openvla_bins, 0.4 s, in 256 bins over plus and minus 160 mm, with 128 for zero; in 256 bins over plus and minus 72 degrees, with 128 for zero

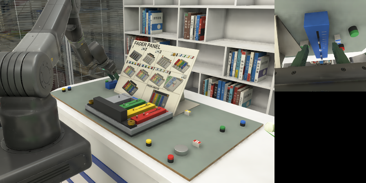R -122 -70 1402, 43 64 64, -66 -26 71, 56. Base. Camera 465, -1 -94 -34

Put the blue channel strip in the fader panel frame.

128 131 130 128 128 128 36 128 128 128
